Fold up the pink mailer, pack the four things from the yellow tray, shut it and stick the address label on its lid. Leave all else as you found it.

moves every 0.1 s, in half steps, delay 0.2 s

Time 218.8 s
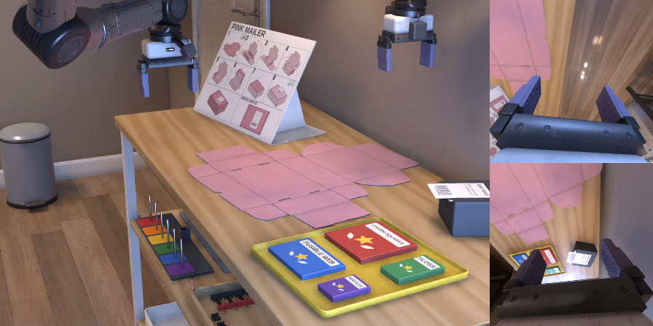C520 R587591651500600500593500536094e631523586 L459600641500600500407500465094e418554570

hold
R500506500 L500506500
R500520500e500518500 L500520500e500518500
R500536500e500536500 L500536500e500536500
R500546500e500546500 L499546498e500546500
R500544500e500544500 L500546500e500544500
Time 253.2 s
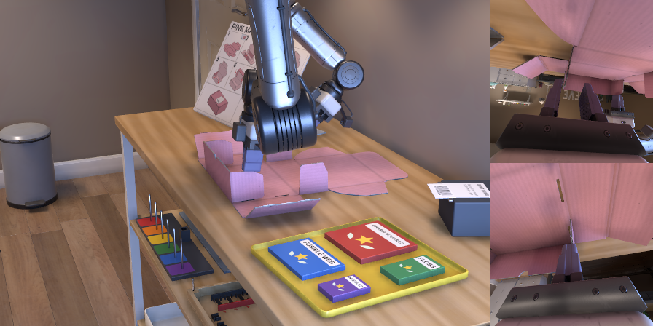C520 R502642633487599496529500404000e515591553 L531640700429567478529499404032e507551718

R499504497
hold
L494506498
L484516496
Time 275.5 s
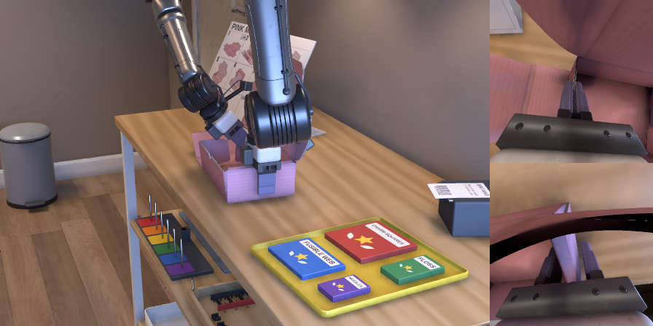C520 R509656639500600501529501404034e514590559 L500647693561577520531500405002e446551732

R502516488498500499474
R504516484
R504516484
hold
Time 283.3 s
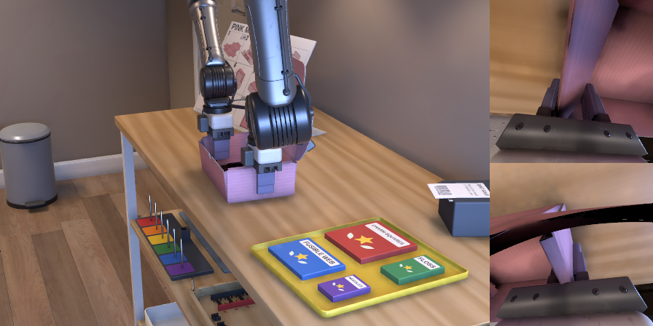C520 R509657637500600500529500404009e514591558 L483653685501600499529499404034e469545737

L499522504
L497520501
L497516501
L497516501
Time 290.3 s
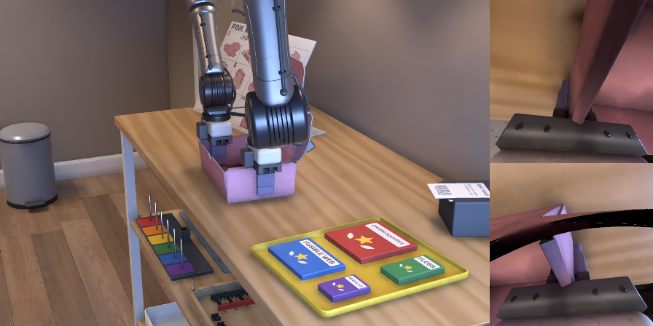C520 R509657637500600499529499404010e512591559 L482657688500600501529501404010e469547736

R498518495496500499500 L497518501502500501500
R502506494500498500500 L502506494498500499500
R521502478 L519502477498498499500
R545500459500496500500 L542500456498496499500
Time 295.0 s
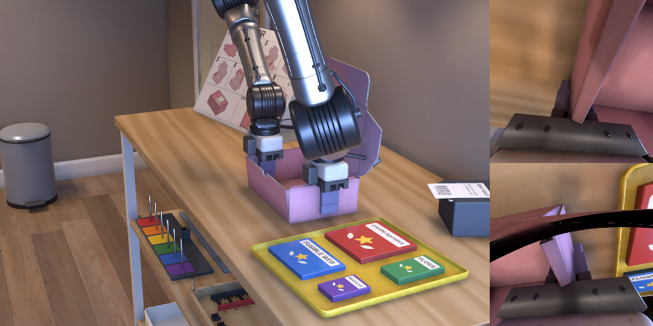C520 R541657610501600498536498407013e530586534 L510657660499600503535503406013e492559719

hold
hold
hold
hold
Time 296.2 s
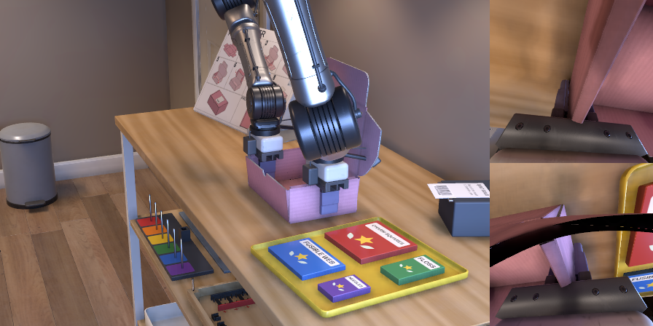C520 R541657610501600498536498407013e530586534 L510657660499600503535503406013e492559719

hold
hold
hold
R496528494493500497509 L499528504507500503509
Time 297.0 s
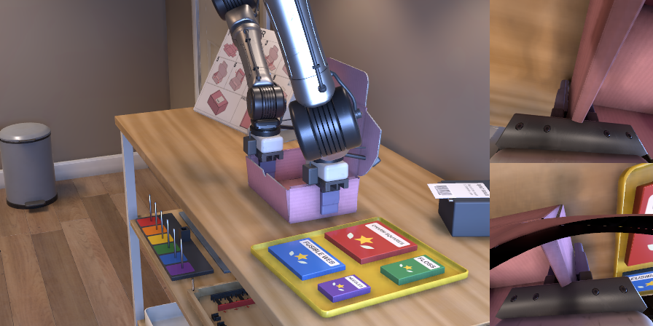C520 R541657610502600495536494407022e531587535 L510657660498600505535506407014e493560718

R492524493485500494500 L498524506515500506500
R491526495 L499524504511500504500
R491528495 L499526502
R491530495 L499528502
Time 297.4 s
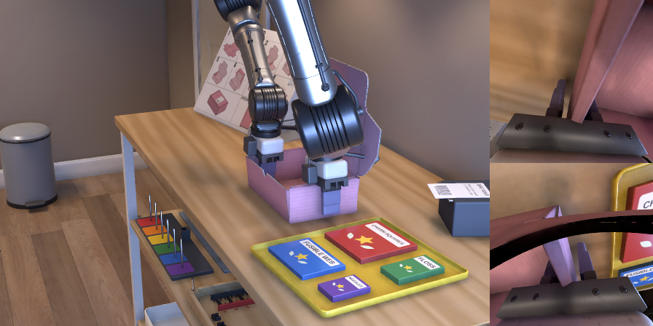C520 R541657609505599488536487408022e532586537 L510657661495599512535513407023e495560717

hold
hold
hold
hold
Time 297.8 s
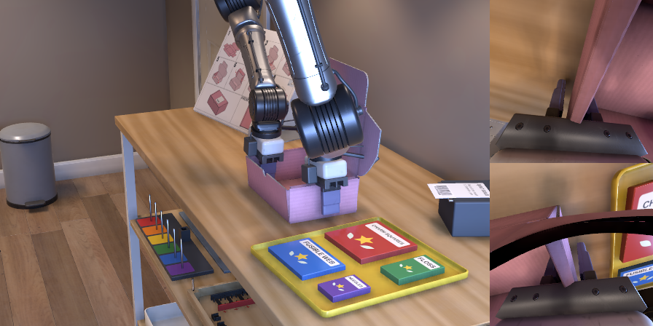C520 R541657609505599488536487408022e531586538 L510657661495599513535514407022e495561716

hold
R495528496
R501528498
R501530498
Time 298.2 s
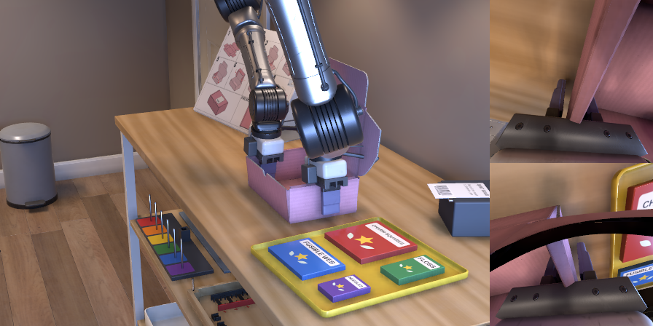C520 R541657609505599487536486408022e531587538 L510657661495599513535514407022e495561716

hold
R501532498
hold
R501534498
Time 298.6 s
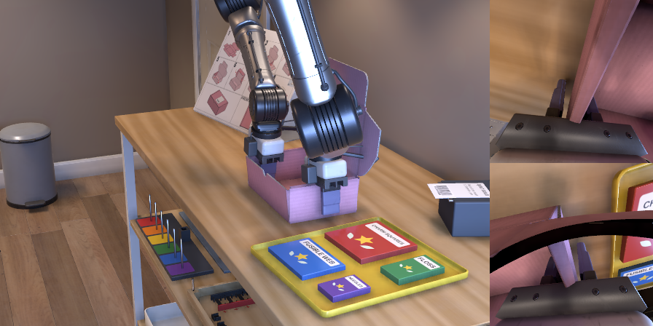C520 R541657610505599487536487408022e532587538 L510658661495599513535514407022e495561716

hold
R501534496
hold
hold
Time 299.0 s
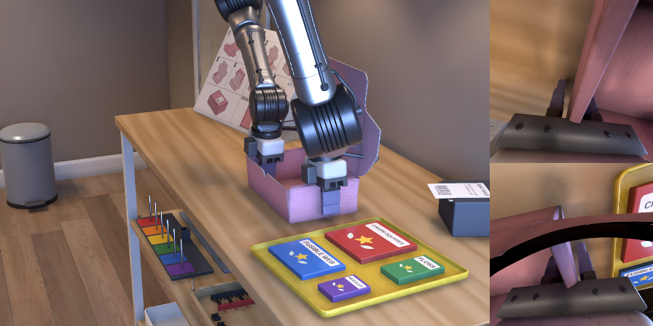C520 R541657610505599488536487408022e531587538 L510658661495599513535514407022e495561716

hold
hold
R502528494493502497500
R502520494
R503514493491500496500
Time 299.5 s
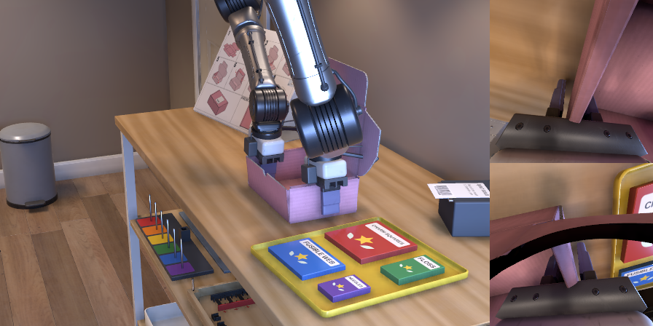C520 R541657610505599487536486408022e531587539 L510658661495599513535514407022e495561716

R503510493
R502510494
R502512494496502499500
R502516494
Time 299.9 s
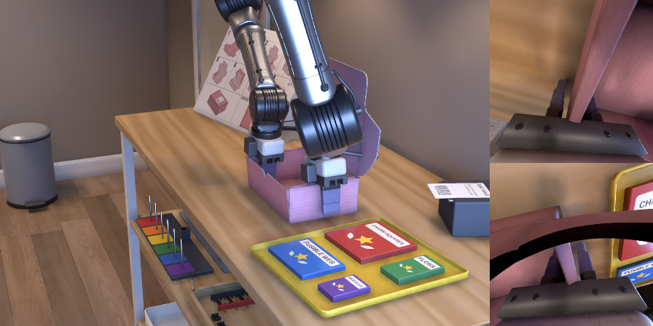C520 R541657610506598484536482408022e532587539 L510658661495599514535514407022e495561716

R500522494496500499500
R500524494
R500528494
R500530494
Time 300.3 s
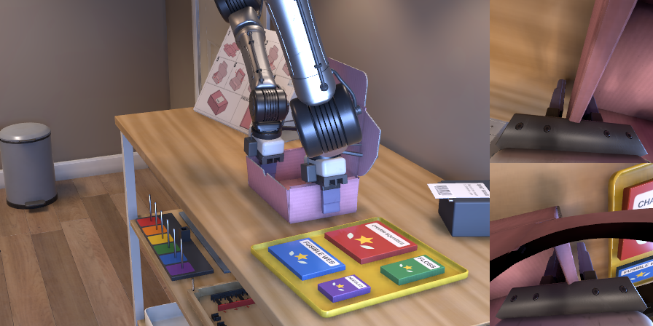C520 R541657610506598483535482408022e531587540 L510658661495599514535514407022e495561716

hold
hold
hold
hold
R500520494
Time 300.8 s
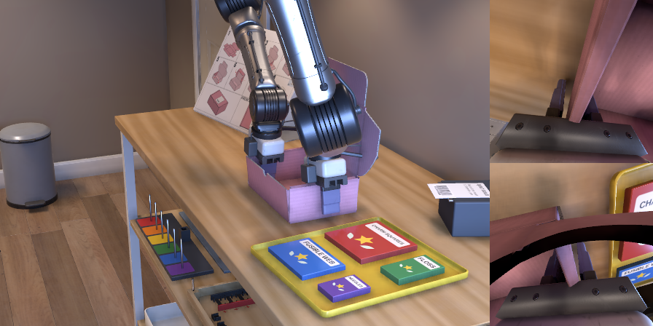C520 R541657610506598483536482408022e531587540 L510658661495599514535514407022e495561716

R500510494
R501502492498502499500
R501498492500500500500
R500498494
hold
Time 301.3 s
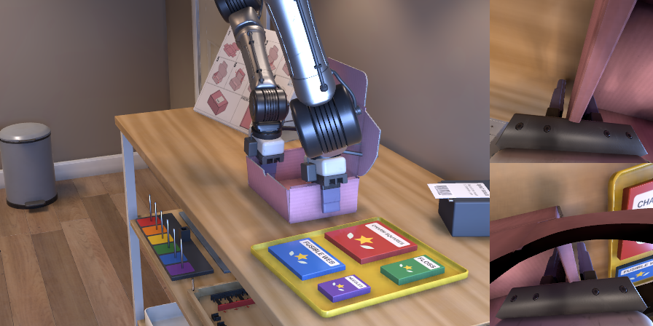C520 R541656610506598483535482408022e531587539 L510658661495599514535515407022e496561716

R502508494
R502512494498502499500
R503516493494500498500
R503518493494500498500
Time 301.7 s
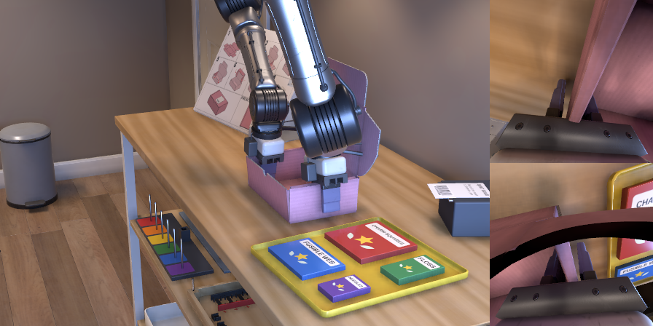C520 R541656609506598483535482408022e531587539 L510658661495599514535515407022e496561716

R503520493494500498500
R504522491494500498500
R502524490493500497500
R502526490
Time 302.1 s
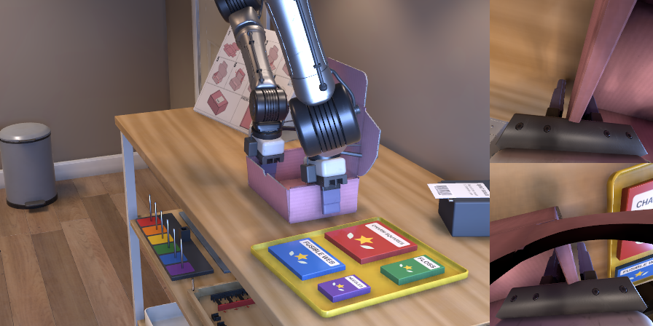C520 R542657609507598480535479409022e531587541 L510658661495599514535515407022e496561716

R502526490
hold
hold
R500516496507500503500 L498518499494500498500
R497506501521500508506 L500506496485500494506
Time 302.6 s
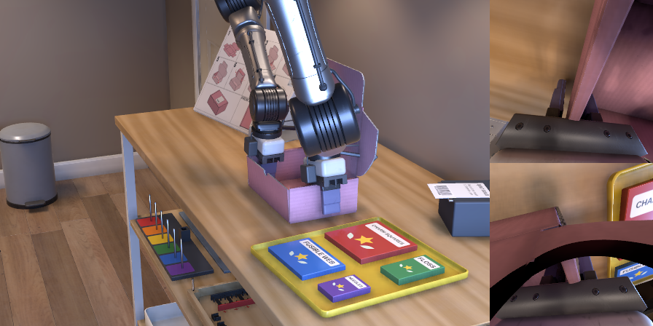C520 R542657609508598479535478409022e531587541 L510657661495599514535515407022e496561716

R496494505526500510500e505494464 L500496494483500494500
R494484504526500510500 L500486494483500494500
R496474505519500507500 L501474496
R499468504 L501466503496500499500
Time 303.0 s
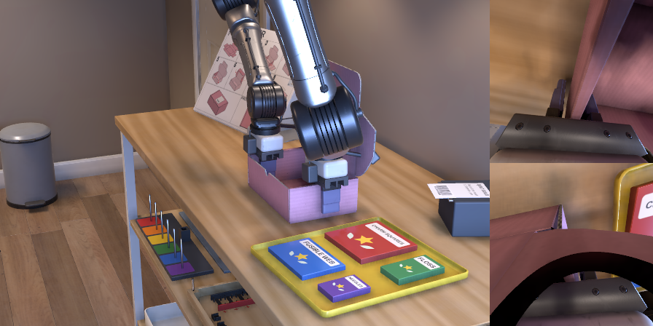C520 R541655610501600496536496407028e532586534 L510656659500600502535502406022e492559720

R499478502 L502478501
R500494500 L500494500
hold
hold
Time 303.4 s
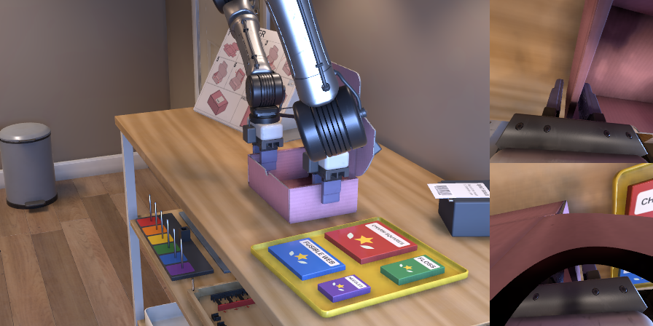C520 R540651611500600500536500407028e532586532 L510651659500600500535500406028e492556723

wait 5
L502502501
R499502502
hold
hold
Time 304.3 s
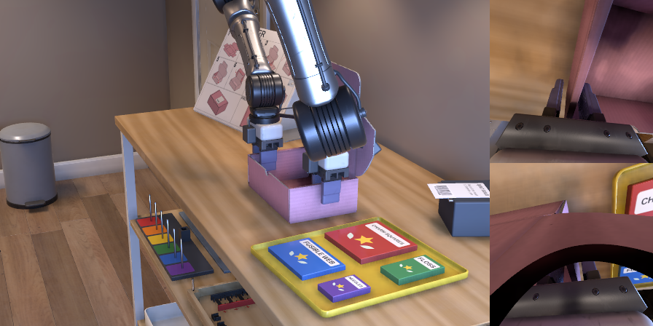C520 R540651611500600500536500407028e532586532 L510651659500600500535500406028e492556722

hold
R501458498 L500460500500500500497
R501420492 L499418504
R502418467 L492404516
R500442434500500500536e512478430 L481416527499496502500e480446546
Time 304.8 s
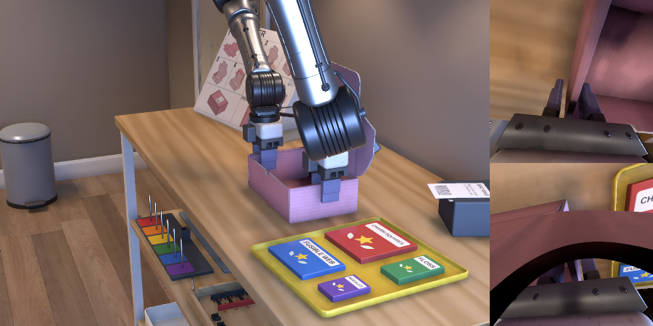C520 R540645611500600500536500407028e533585530 L510645659500600500535500406028e491552726

R498470409e508472411 L479446528499472502500
R500490399500498500500e502466405 L484476524500446500475
R499500395 L485496518500430500500
R497500394499496502500 L489500513500424500500
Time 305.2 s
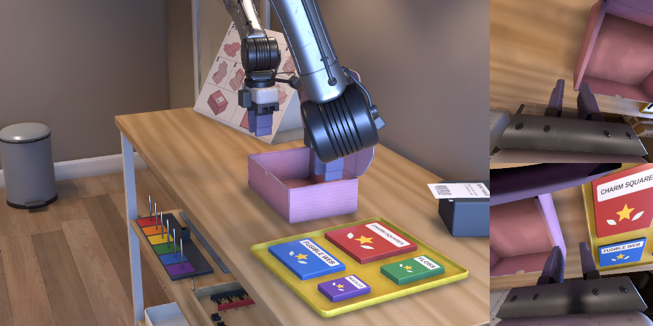C520 R541634596501600500536500407035e535579512 L507630665500600500548500412021e484545734

R500500397 L492500514500422500500
R500502397500496500500 L492498514500422500500
R499502397500496500500 L491500514500424500500
R499502397498496499500 L491500514500424500500
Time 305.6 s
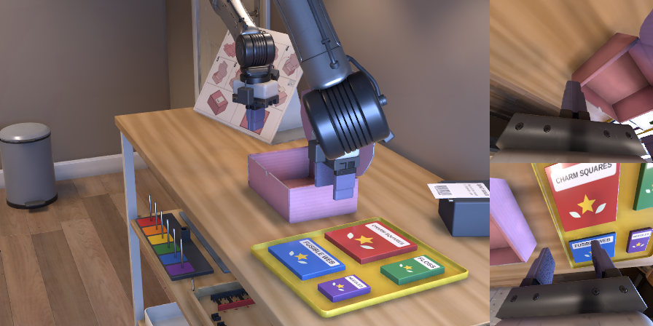C520 R541634574500600500538500408064e533568492 L505629668500600500587500451000e474547735

R500502397498496499500 L491500514500424500500
R500506399500496500500 L490500515500422500500e470500501
R500520404 L491500514500422500500
R502540411500498500500 L492500514500424500500
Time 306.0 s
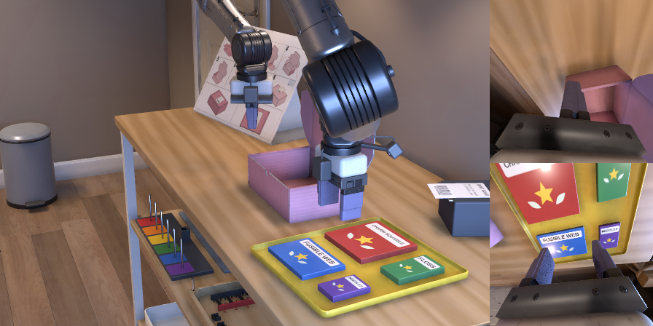C520 R540634552500600500541500409064e532553476 L503629671500600500600500507000e466547735

R500564427500498500500e497480484 L491500514500424500500
R499574446 L491500514500422500500
R500550472 L490500515500422500500
R497518490 L490500515500424500500
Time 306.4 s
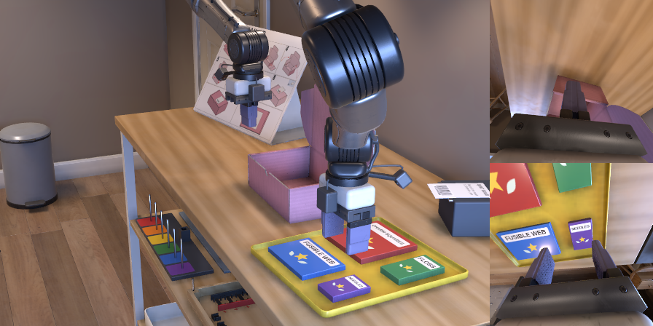C520 R540645534500600500543500410064e531547472 L501629674500600500580500560000e459548735

L492500514500424500500
L493498512500424500500
L491498514500422500500
L491500514500422500500e478494500
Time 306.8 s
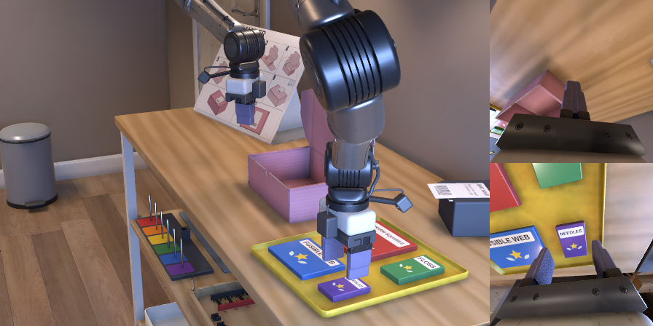C520 R540649532500600500543500410064e530548472 L499629677500600500534500594000e452548735

L491500514500424500500
L492500514500428500500
L493500508500454500500
hold
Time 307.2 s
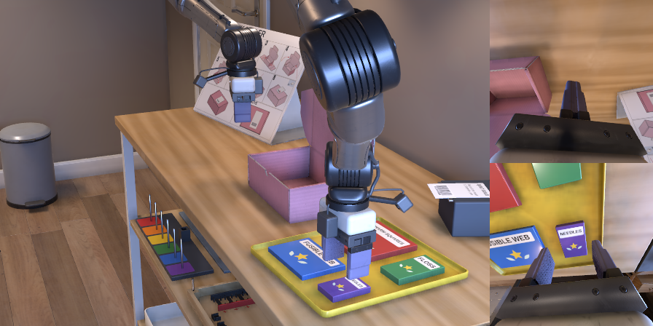C520 R540649532500600500543500410064e530548472 L497628680500600500472500596000e447547735

hold
hold
hold
hold
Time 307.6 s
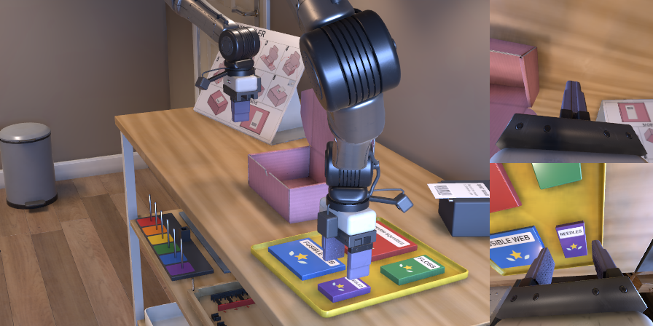C520 R540649532500600500543500410064e530548472 L497628681500600500465500594000e446547735

hold
R500498500 L501498498
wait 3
R500524496
R498546493500498500500
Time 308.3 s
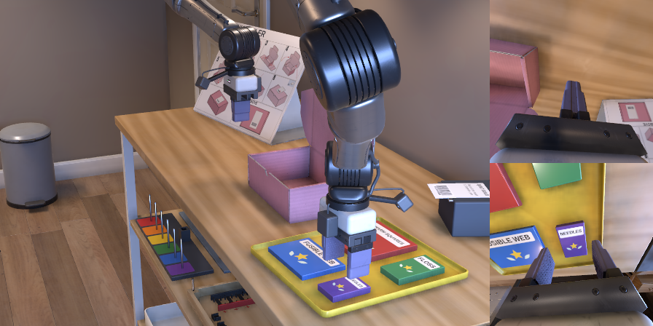C520 R540649532500600500543500410064e530548472 L497628680500600500465500594000e447547735

R497544497
R500528500
R503522499
R500520500
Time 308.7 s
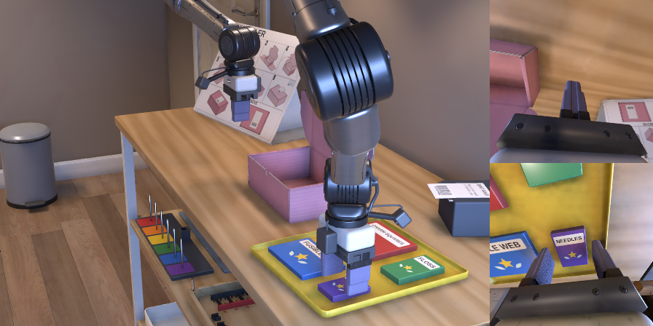C520 R540657531500600500543500410064e529552475 L497628680500600500465500594000e447547735

hold
hold
hold
R500500500500500500479
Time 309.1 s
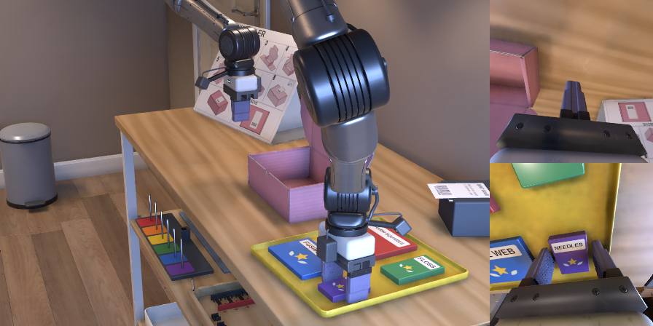C520 R540659531500600500544500410064e528554476 L497628680500600500465500594000e447547735

hold
hold
hold
hold
hold
